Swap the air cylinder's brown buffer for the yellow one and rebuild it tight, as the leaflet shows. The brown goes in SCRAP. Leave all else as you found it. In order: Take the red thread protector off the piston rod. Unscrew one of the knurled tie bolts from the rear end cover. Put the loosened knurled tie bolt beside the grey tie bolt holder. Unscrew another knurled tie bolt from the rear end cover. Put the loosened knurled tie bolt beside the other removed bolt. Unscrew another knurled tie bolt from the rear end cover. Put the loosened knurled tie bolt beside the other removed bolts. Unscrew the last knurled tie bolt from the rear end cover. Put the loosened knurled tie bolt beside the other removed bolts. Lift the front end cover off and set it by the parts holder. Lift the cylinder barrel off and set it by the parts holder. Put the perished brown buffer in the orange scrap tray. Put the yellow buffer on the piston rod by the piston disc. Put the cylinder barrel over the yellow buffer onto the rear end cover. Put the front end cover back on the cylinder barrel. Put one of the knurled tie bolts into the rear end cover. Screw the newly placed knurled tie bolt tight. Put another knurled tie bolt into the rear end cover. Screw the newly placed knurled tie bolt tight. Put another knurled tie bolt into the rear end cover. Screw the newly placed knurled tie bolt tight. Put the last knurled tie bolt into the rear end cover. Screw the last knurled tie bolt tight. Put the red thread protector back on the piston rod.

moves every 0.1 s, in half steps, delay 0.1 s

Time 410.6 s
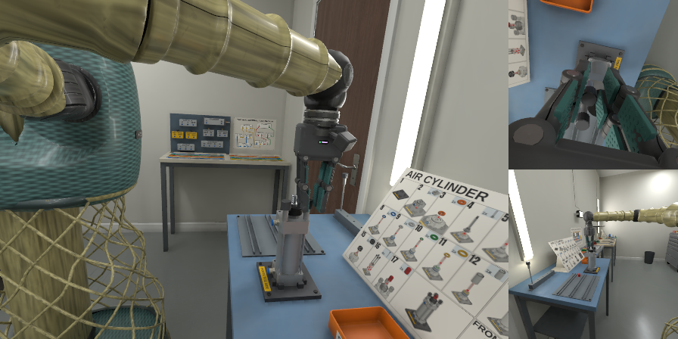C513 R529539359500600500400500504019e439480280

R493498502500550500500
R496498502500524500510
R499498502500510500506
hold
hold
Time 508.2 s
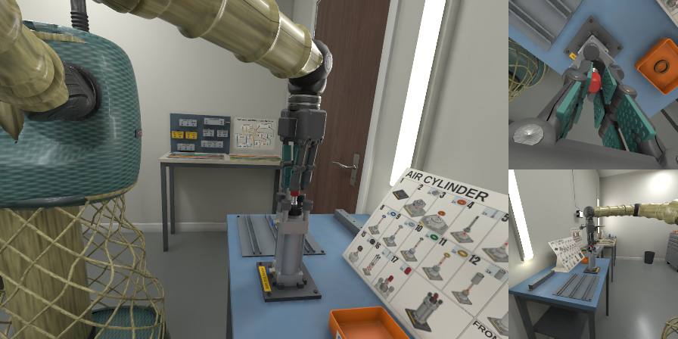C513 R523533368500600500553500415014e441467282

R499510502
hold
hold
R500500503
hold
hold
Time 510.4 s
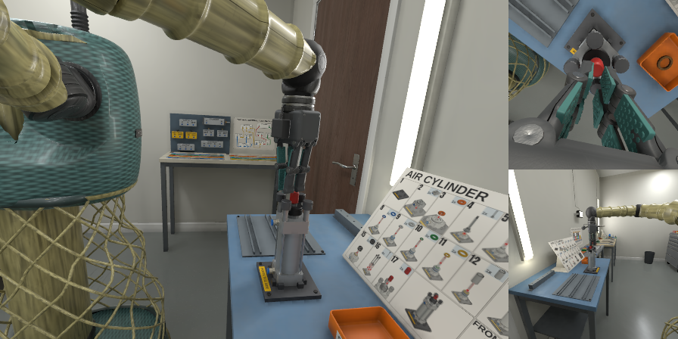C513 R520533366500600500553500415012e437469280

hold
hold
hold
R500504503
R499510502
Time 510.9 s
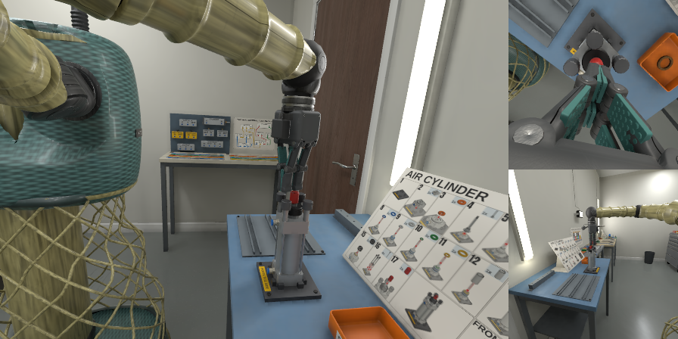C513 R520533366500600500553500415000e437470280

R500514500
R500514500
R499518502
R500524500
R500530500
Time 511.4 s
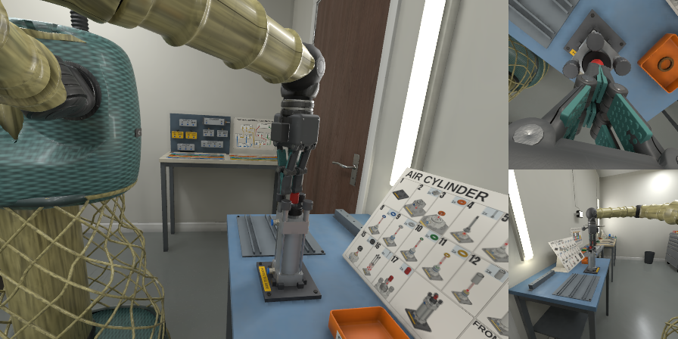C513 R520535367501600500553500415000e437471280

R500534500
hold
hold
R500516500
R500496500498500506521
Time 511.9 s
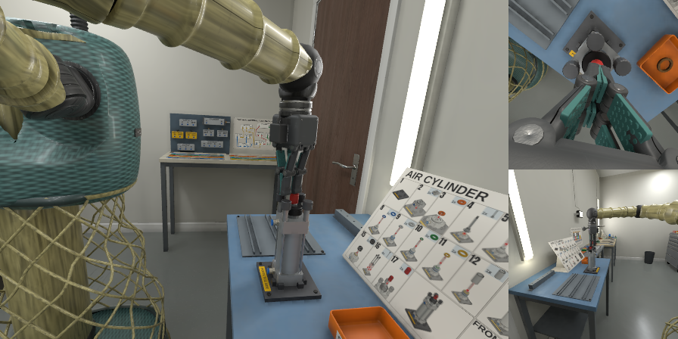C513 R520535366502600501553499415000e437471279

R500468500
R497436498499500502540
R481420488500500500540
R465422473500500500540
R453436460500500500538
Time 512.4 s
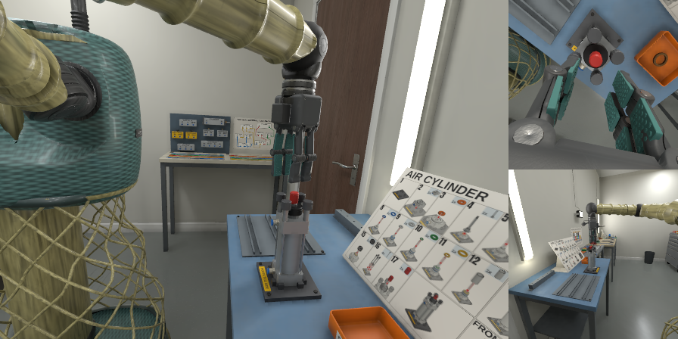C513 R518522364500600500553500415064e432469278

R451454456499500502523
R460468463
R473478479
R486488492
hold
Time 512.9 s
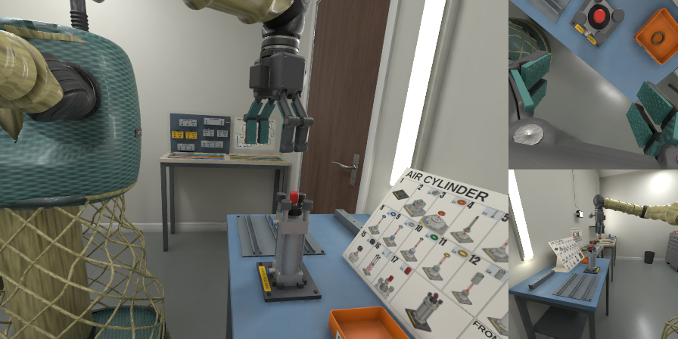C513 R508512355500600500553500415100e423472273

hold
hold
R499500502
hold
hold
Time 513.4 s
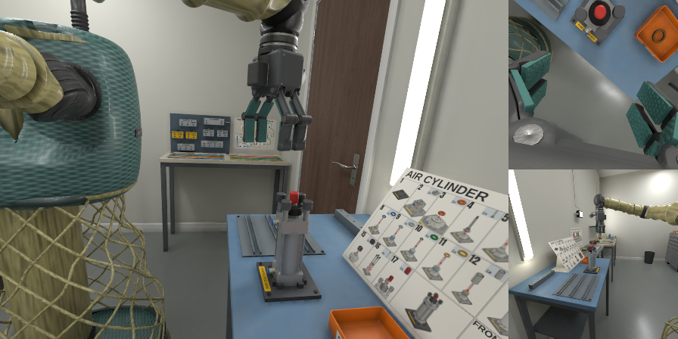C513 R507512355500600500553500415100e423473273

hold
hold
hold
hold
hold
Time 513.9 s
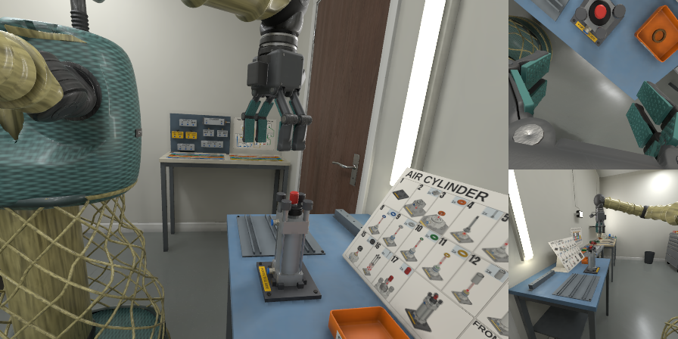C513 R507512355500600500553500415100e423473273

done
